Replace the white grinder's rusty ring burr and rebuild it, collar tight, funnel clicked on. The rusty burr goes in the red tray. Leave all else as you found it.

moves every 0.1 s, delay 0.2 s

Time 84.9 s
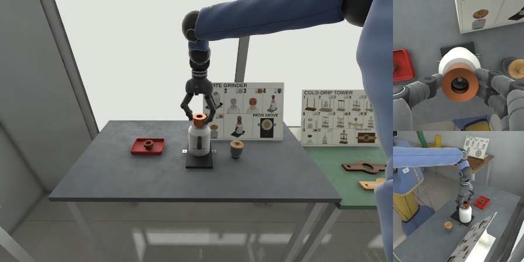C533 R502601425500600500595500468048t500465676i515535678m485536678e590494360

R500499498500550501500
R500499498500550500500
R499499498500550500500e502513506
R499499498500548501500
R499499498500545501500e501509504
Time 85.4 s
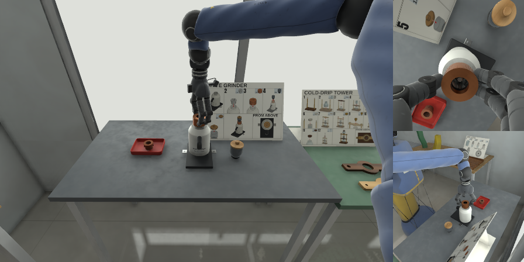C533 R503601425501600500521500402048t500465676i515535677m485535678e592501364

R499499498500544500500e499504502
R498499498500544500500e498503502
R498499498500544500500e498496499
R499499498500546500500e498497499
R499499498500547500500
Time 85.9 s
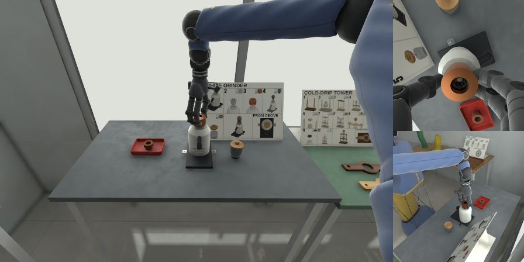C533 R503601425501600500448500414048t500464676i515534677m485535678e592503364

R499499498500546501500e503511504
R499499498500545501500e501502501
R498499498500545500500e498496499
R498499498500546500500
R498499499500547501500e503509503
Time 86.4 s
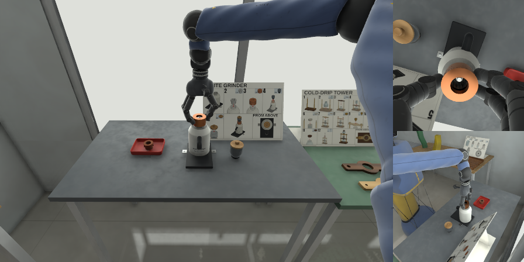C533 R503601424501600499400501492048t500464676i515534677m485535678e592501364

R499499499500546501500e501501500
R499499499500545500500e499497499
R498499499500545500500e500502501
R498499499500546501500
R499499499500547501500e504512504
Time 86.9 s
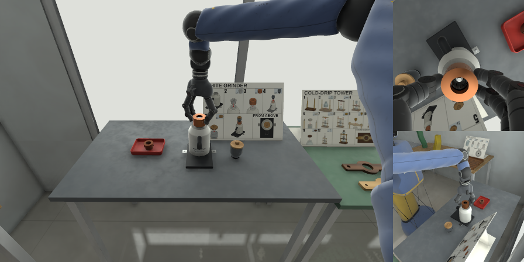C533 R503602424500600499423501564048t500464676i515534677m485535678e593501364

R499499499500546501500
R498499499500544500500e499497499
R499499499500532500500
R499499498500515500500e498496499
hold
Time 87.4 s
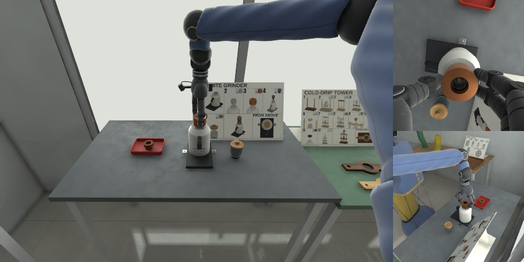C533 R503602424500600500499500600048t500464676i515534677m485535678e593503364

hold
Rt500530490i500477493m500476493
R499499499500499500500t500515496i500489497m500488497
Rt500499500i500500501m500500501e497496499
R499499499500499500500t500498500i500501500m500502500
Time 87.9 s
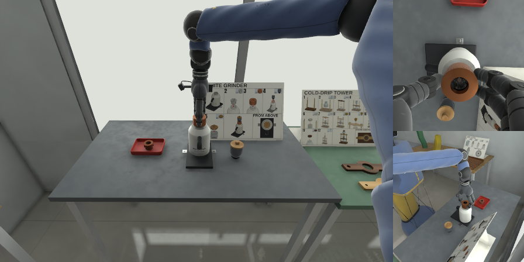C533 R503602424499600500503500600048t500464676i515534677m485535678e593502364

R499499499500497500500t500498500i500503500m500503500
R500500499501489500500t500497500i500503500m500503500
R500499499501479500500t500495500i500506500m500505500
R500498499500467500500t500495500i500505500m500504500e496495499
R499498499500458500500t500497500
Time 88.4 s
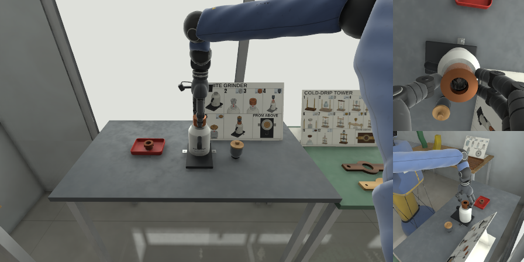C533 R503602424499600500485500599057t500460676i515539678m485540678e593500363

R499498499501453500500m500501500e494490497
R499499498501451500500
R500498499501450499500
R500498499500450499500e491489496
R500498499500451500500
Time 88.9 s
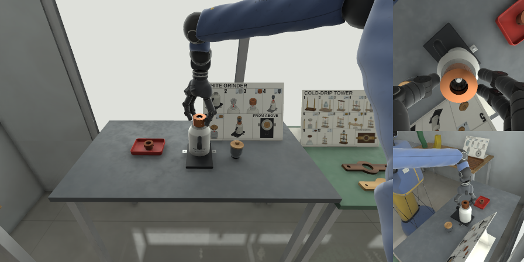C533 R503602424500600500415500553063t500457676i515542678m485542678e591494361

R499497499501451500500e492488495
R499498499501450500500
R499498499500450500500e490488496
R499499500500451500500
R499498499501451500500
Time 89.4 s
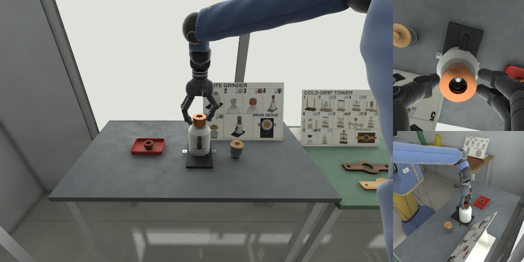C533 R503602424500600499407500463063t500457676i515542678m485542678e587486357

R499498499501450500500e490487494
R499498499501449500500
R499498498501449500500e488486493
R499498498501449500500
R499498499501448500500
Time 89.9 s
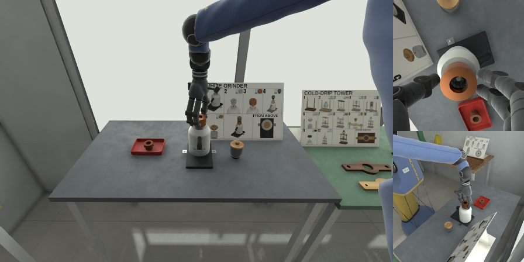C533 R503602425500600500475500403063t500457676i515542678m485542678e581478353

R499499499500448500500e486487493
R499499498500448500500
R499497498501449500500
R500498498501451500500e494495497
R499498499501452500500e499501501
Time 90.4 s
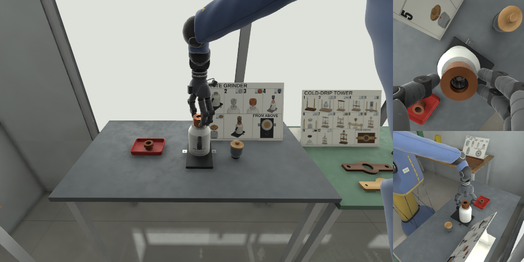C533 R502602425500600500559500419063t500457676i515542678m485542678e576472349

R499499499501452500500e501504502
R499499499500453500500e501503502
R499498498500453500500e501503503
R499498498500453500500e501503503
R500499498501453500500e501503502
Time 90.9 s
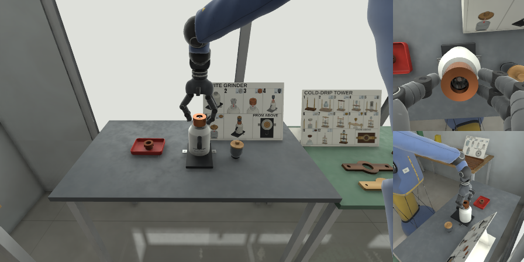C533 R502602424500600500600500505063t500457676i515542678m485542678e575469347

R500499499501452500500e500503502
R500498499500458500500e500503503
R499498499500476500500
hold
hold
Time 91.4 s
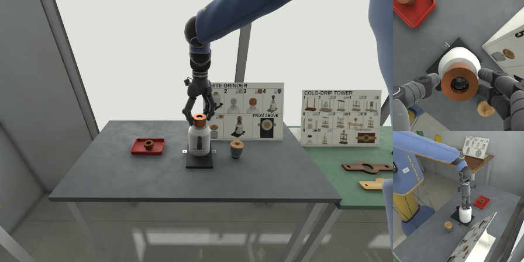C533 R503602424499600500570500571063t500457676i515542678m485542678e575469347

Rt500501500i500499500m500498500e503507505
R500498498500501500500t500509500i500490500m500490500e505510507
R500499499500502500500t500511500i500488500m500488500e505511508
R499498499500504500500t500503500i500498500m500499500e506512509
R499498498500511499500t500507499i500496499m500495499e508516511
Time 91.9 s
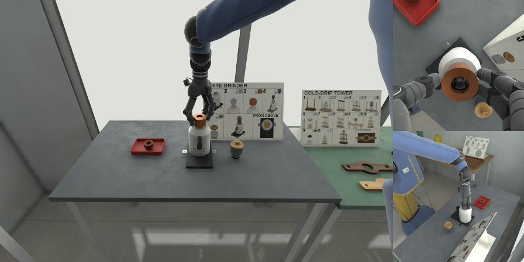C533 R503602424499600500571500571052t500462676i515536678m485536678e577471348

R499499498500520499500t500519494i500487496m500485495
R499499499500534500500t500530489i500476493m500475492
R499498499500546500500m500476493
R500498499499551500500t500531489i500474493m500474493
R500498499499551500500i500475493e507517510
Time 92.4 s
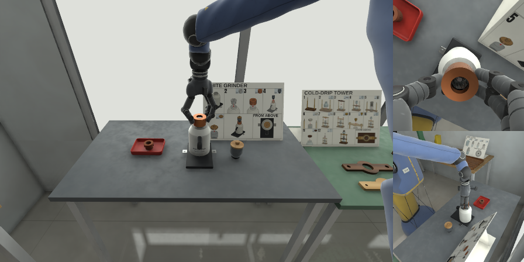C533 R503602424500600500596500529048t500465676i515535677m485535677e583479353

R500498499500550500500
R500498499500549500500
R500498498500549500500e506516509
R500498498500550500500
R500498498500550500500
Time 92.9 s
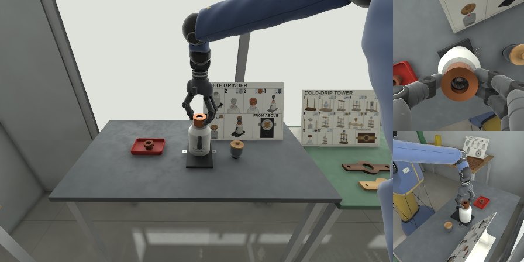C533 R503602425500600500585500447048t500464676i515535677m485534678e587485356

R500498498499550500500e504515507
R500498498499550500500
R500498498500550500500
R500498498500549500500e504513507
R500498498500549500500
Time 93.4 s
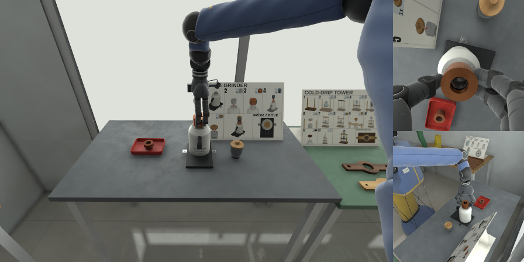C533 R503602425500600500508500400048t500464676i515534677m485534678e590492360

R499498498499550500500
R499498498499550500500e502513505
R499498497500549500500
R499498497500549500500
R499498498499548501500e503512505
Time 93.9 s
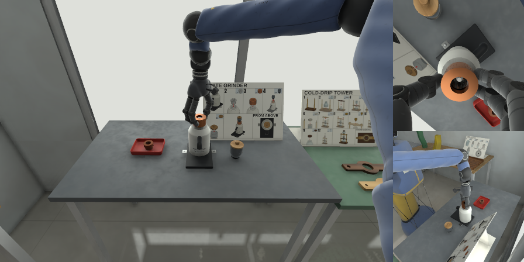C533 R503602425500600500419500442048t500464676i515534677m485535678e592500363

R499498498499547501500
R499498497500546500500e499503502
R498498498500545500500e498496499
R498498498500545500500
R498498498500546501500e502508503
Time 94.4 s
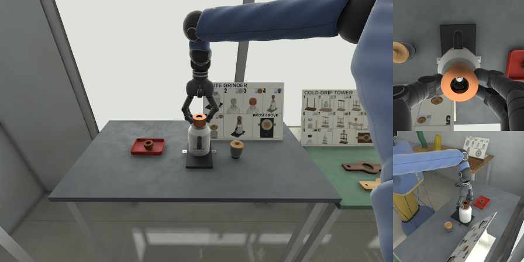C533 R503602424500600500403500525048t500464676i515535677m485535678e593502364

R498498498500546501500e502507502
R498498498500545501500e501504501
R498498499500544501500
R498498499500544500500e501509504
R498498499500544500500e498497500
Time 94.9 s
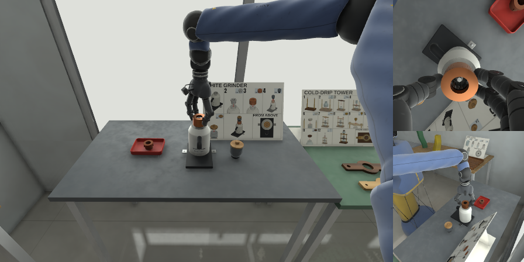C533 R503602424500600500448500585048t500464676i515535677m485535678e593503364

R498498499500535501500e498492497
R499498499500518501500
R499498499
hold
hold
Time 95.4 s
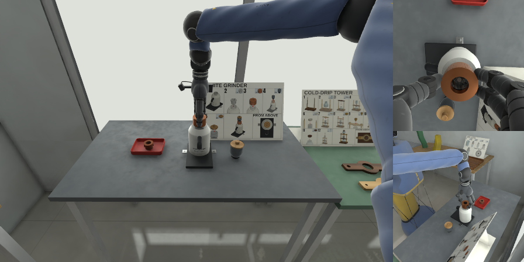C533 R503602424500600499503501600048t500464676i515535677m485535678e593502364

Rt500518495i500486497m500486497e498498500
Rt500502500i500499500m500499500
R499498499501498500500t500499500i500501500m500501500e497496499
R499499499500496500500t500498500i500502500m500502500
R499499499500489500500t500497500i500503500m500503500
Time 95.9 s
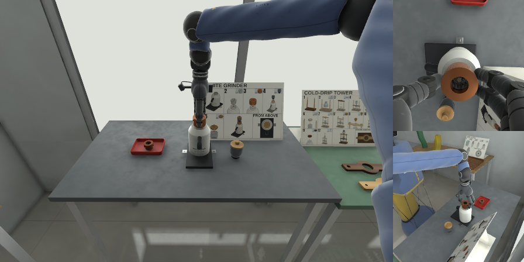C533 R503602424500600500502500600050t500463676i515536678m485536678e593501363

R499499499500480500500t500495500i500505500m500506500
R500498499501466500500t500495500e497494498
R500498498501455500500
R500498498501451500500t500499500m500501500e495491497
R499499499500451500500
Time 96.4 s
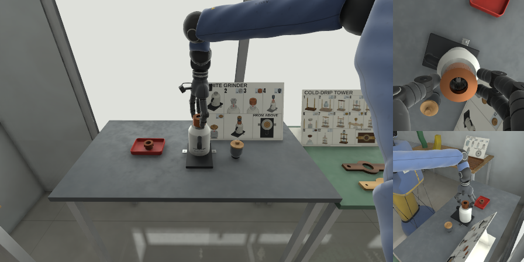C533 R503602424500600500463500593061t500457676i515541678m485541678e592498362

R499498499500451500500e493490497
R500498499501450500500
R500498499501450500500e494489496
R500498499501451499500
R499498499501451499500
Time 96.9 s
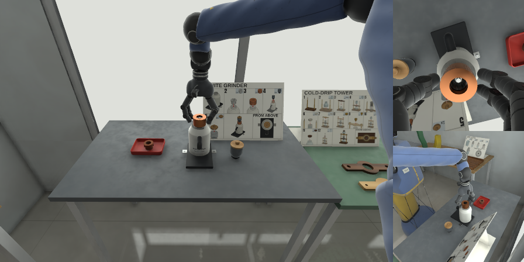C533 R503602424499600500403500526063t500457676i515541678m485542678e590492360

R499498499500450500500e491489495
R499498499500450500500
R499498499501451500500e490488495
R499498499501451500500
R499498499501450500500e490488495
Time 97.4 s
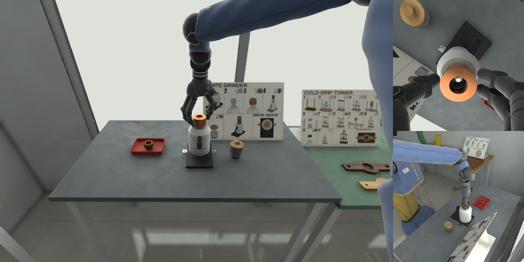C533 R503602424500600500422500438063t500457676i515541678m485542678e586485356

R499499499500450500500
R499498498500450500500e487487493
R499499499501449500500
R499497499501448500500
R499498499501448500500e486486493
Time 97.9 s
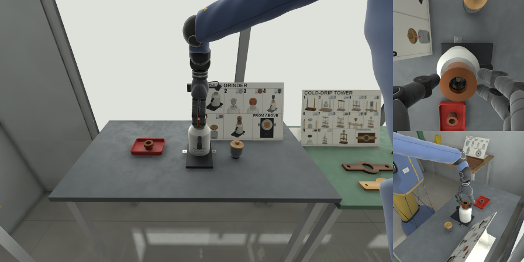C533 R503602425500600499504499400063t500457676i515541678m485542678e580477352

R499498499501449500500
R499498498500451500500e493495497
R500498498500452500500e499502501
R500499499501453500500e501503502
R499499498501453500500e501502502
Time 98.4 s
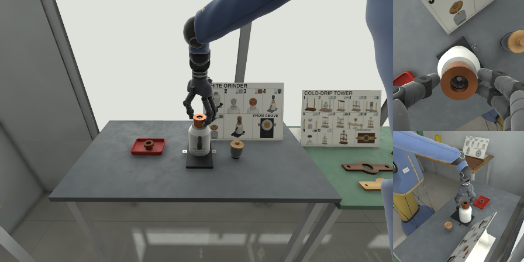C533 R503602425500600500588500453063t500457676i515541678m485542678e574470348

R499498498500453500500e500503503
R499498498500452500500e500503503
R499499499500452500500e500503503
R499499499501453500500e500503502
R499498498501459500500e500503502
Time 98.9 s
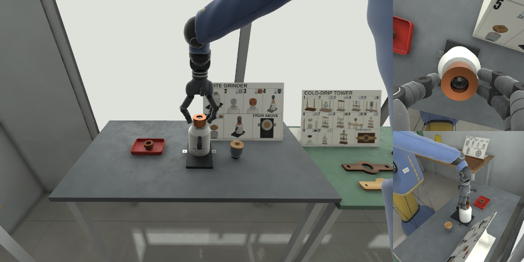C533 R503602424500600500595500531063t500457676i515541678m485542678e575470347

R500498498500476500500
hold
hold
Rt500501500i500499500m500498500e502507505
R499498499500501500500t500510500i500490500m500490500e505510507
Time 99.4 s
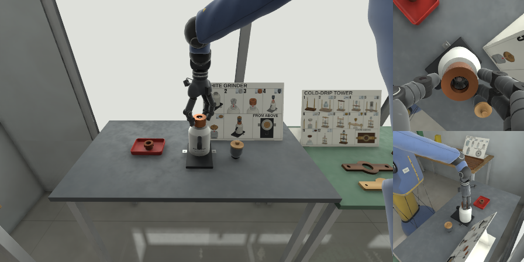C533 R503602424500600500570500572063t500457676i515541678m485542678e575469347

R499498499500502500500t500511500i500488500m500488500e506511508
R499498499500503500500t500501500i500499500m500499500e507512509
R499499498500510500500t500507498i500494498m500494498e509516511
R499499498500521499500t500520494i500485496m500485496
R499499499500535499500t500531489i500475493m500474492
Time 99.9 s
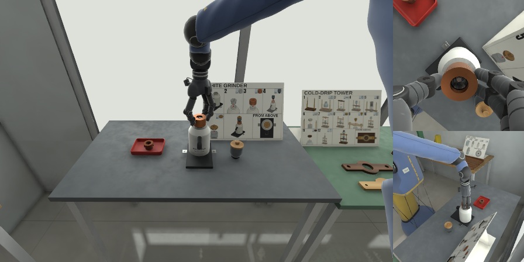C533 R503602424500600500575500566052t500462676i515537678m485537678e579474350

R499498499500546500500m500476493
R499498499500550500500t500531489i500475493m500474493
R500498499500551500500
R500498499500550500500e507516509
R500498499500550500500
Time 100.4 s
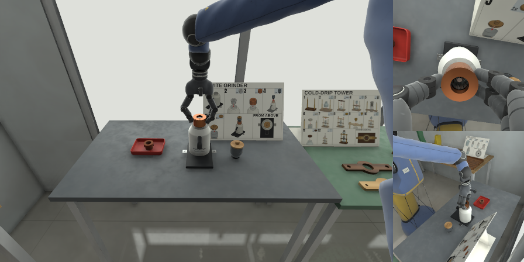C533 R502602424500600500600500500048t500465676i515535677m485535678e583481354

R500498498499550500500
R500498498499549501500e506515508
R500498498500549500500
R500498498500550500500
R499498498500550500500
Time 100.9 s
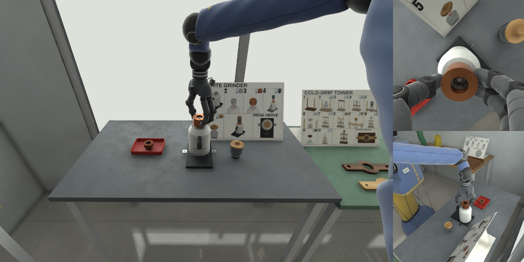C533 R503602425500600500552500415048t500464676i515534677m485534678e588489358

R500498498500550500500e504515507
R499498498499550500500
R499498498499549500500e503513506
R499498498500549500500
R499498497500550500500
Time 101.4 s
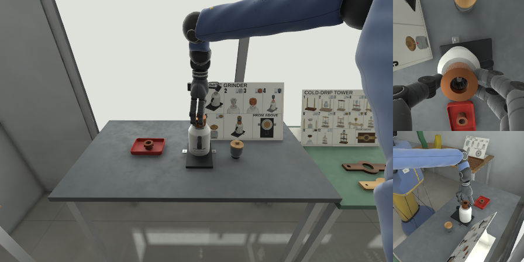C533 R503602425500600500462500407048t500464676i515534677m485535678e591496361

R499498498500550500500e503513506
R499498498500549500500
R499498498499548501500e502511505
R499498498499547501500
R498498498500546500500e499503501
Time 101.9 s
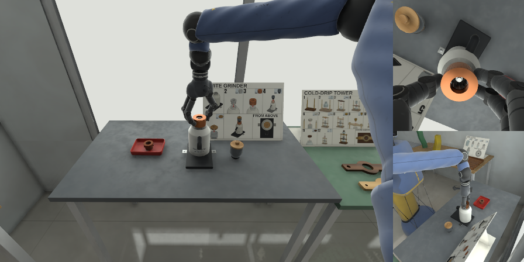C533 R503602424500600500403500474048t500464676i515534678m485534678e593502364

R498498498500544500500e497496499
R498498498500545500500
R498498498500546501500e502508503
R499498499500546501500e502507502
R498498499500545501500e500503501
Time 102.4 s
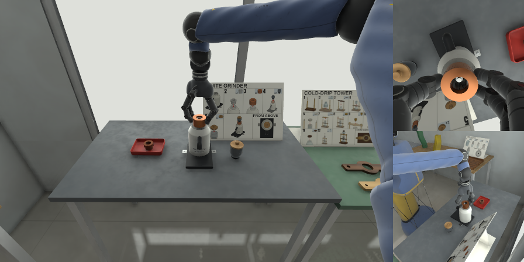C533 R503602424500600500417500556048t500464676i515534678m485535678e593503364

R498498499500544500500
R498498499500544500500e500504502
R498498499500544501500e499496499
R499498499500536501500
R499498499500518500500
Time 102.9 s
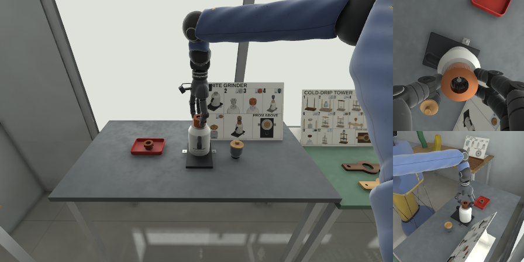C533 R503602424500600500486500599048t500464676i515534678m485535678e593503364

hold
R499498499501500500500
hold
hold
Rt500518495i500486497m500486497e497496499
